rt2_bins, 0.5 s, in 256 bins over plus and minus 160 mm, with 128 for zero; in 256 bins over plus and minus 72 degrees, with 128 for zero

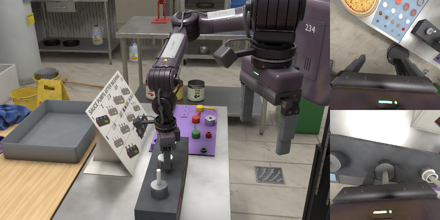R 494 -125 940, 0 0 -100, -18 -98 0, 49. L 456 345 1296, 0 0 -100, 0 -100 0, 110. Base. Camera 774 816 1601, -26 -86 -44, -96 29 -2

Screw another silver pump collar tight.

0 128 128 128 129 128 27 163 128 128 128 128 128 128 0 128 128 128
